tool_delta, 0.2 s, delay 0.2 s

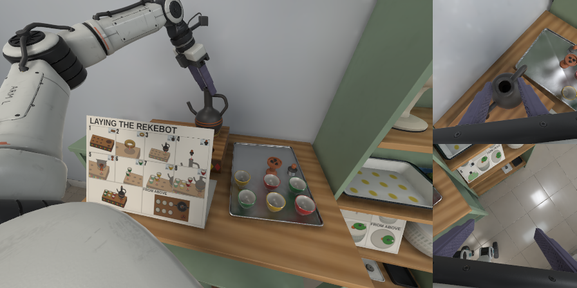R 436 181 -69, 21 97 15, 57 0 -82, 128. L -33 198 626, 36 88 29, 62 0 -78, 54. Base. Head 40 37. Camera 497, 0 60 80, 100 0 0

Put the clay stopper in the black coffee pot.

R500500500 L505500491500500500500 B500500500
